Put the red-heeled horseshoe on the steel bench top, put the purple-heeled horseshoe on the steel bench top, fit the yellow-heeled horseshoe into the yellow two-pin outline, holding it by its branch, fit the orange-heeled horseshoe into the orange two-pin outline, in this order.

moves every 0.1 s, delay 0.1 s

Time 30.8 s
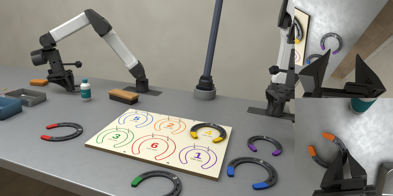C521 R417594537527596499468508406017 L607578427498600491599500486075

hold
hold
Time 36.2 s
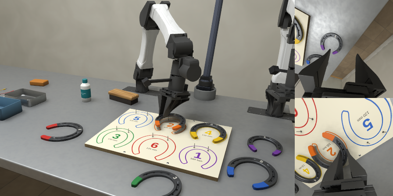C521 R512595459481598496440492579017 L607578427498600491599500486075

hold
R500498496498500501500
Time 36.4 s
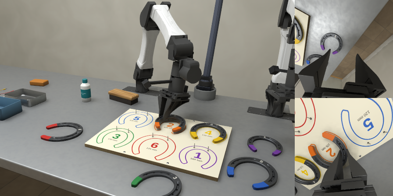C521 R512595459481598496440492579017 L607578427498600491599500486075

hold
R499498495
R500496495495500500500
R501493494492500500500
R500494493491501500500
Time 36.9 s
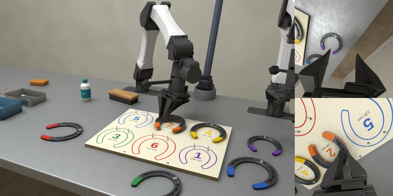C521 R513596459482598495440493579017 L607578427498600491599500486075

R500493493491501500500
R501493494493500500500
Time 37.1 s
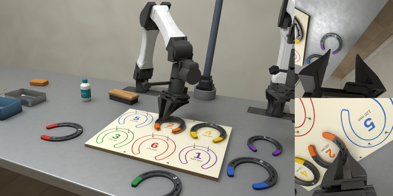C521 R512597459481598493440494580017 L607578427498600491599500486075

R500494496495500500517
R500493497
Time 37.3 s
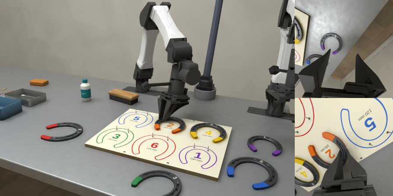C521 R513598459482598492440495580017 L607578427498600491599500486075

R500493497
hold
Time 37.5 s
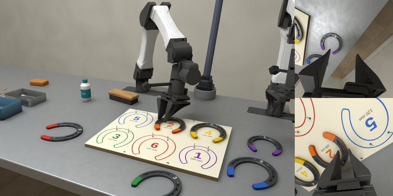C521 R513597458482598490440497580034 L607578427498600491599500486075

hold
hold
R499490498498500500500
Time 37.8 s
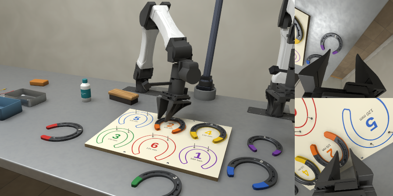C521 R513597458482598490440497580034 L607578427498600491599500486075

R500484497
R499474497498501499500
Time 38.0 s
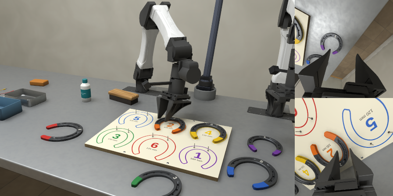C521 R513596459482598491440497580034 L607578427498600491599500486075

R495463498498502499514
R492451506498503498500
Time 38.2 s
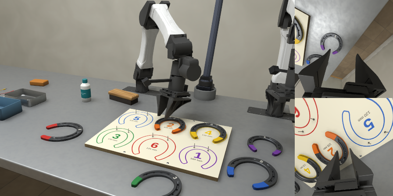C521 R512591458482598491440497580048 L607578427498600491599500486075

R486448517500504496514
R478458531503507495500
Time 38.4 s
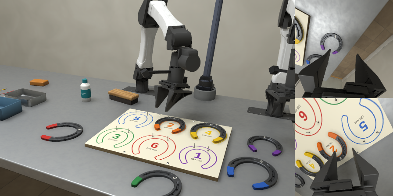C521 R510582461484598492442497581062 L607578427498600491599500486075

R472474539505508495513
R473488537504509495500
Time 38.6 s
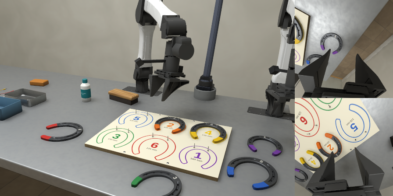C521 R504577468486599495446497584075 L607578427498600491599500486075

R479498530502508496500
R486504522502506497500
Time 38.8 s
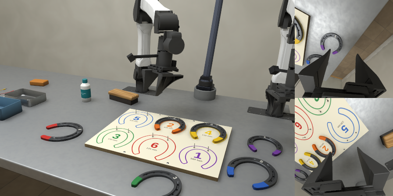C521 R500576473489599497450497587075 L607578427498600491599500486075

R491506515501504498500
hold
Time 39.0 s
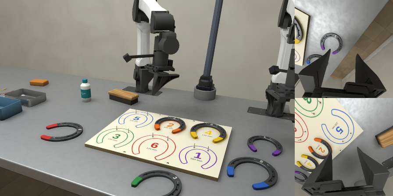C521 R498577476489599498452496588075 L607578427498600491599500486075

hold
hold
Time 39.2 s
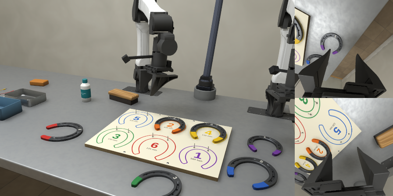C521 R498578477489599499452496588075 L607578427498600491599500486075

hold
hold
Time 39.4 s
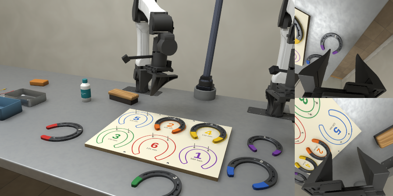C521 R498578477489599499452496588075 L607578427498600491599500486075

hold
hold
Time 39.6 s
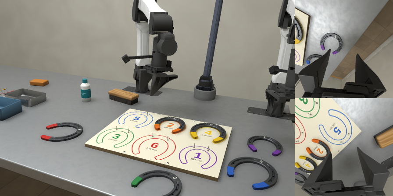C521 R498578477489599499452496588075 L607578427498600491599500486075

hold
hold
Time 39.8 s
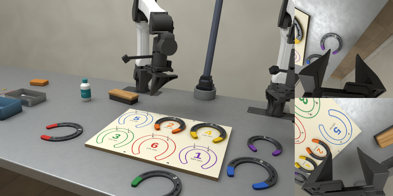C521 R498578477489599499452496588075 L607578427498600491599500486075

hold
hold
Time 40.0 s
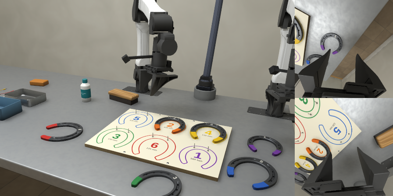C521 R498578477489599499452496588075 L607578427498600491599500486075

done
